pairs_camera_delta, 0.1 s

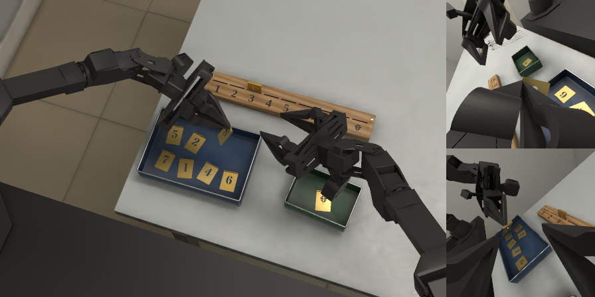R 96 -38 1212, -73 -31 61, 65 -57 50, 58. L 4 -47 1247, 81 52 25, -57 65 49, 0. Camera 1297, -7 -36 -93

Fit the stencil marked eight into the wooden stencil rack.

R: position x=-9 y=+5 z=+2 rotation rx=-0.3 ry=-5.1 rz=-5.4 | L: position x=+3 y=+0 z=-10 rotation rx=+0.8 ry=+6.6 rz=+4.2
